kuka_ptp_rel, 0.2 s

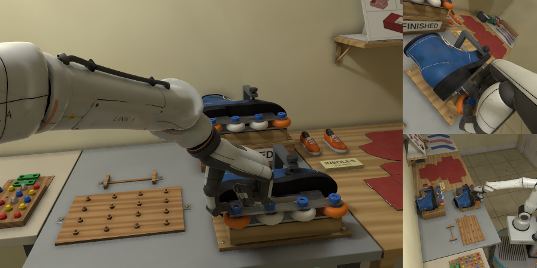R joints 14 -14 125 -48 52 47, 494 -179 89, 1 0 -100, 57 -82 0, 15, tips 23 39 155, 25 90 156, 8 62 106, -14 57 94, -30 56 85. Torso joints 318. Base. Camera -110 -239 516, 90 20 -38, 19 -98 -5

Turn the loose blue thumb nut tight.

PTP_REL {A1 -0.95, A2 -2.37, A3 2.06, A4 -0.48, A5 0.90, A6 0.53}
GRIP(11.6)
SET_index({index_x -0.4, index_y 1.1, index_z -0.3})
